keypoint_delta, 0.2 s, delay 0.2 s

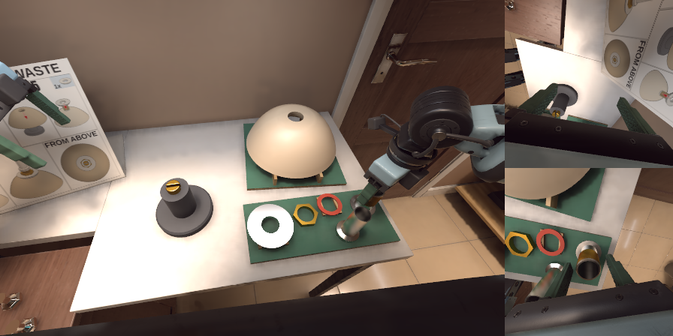R 275 407 255, 0 100 1, 84 0 54, 62. L -390 282 296, 25 97 4, -17 0 98, 110. Base. Head -6 52. Camera 482, 0 78 62, 100 0 0

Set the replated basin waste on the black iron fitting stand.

R499504500502500500502499500 L500500500 E499499
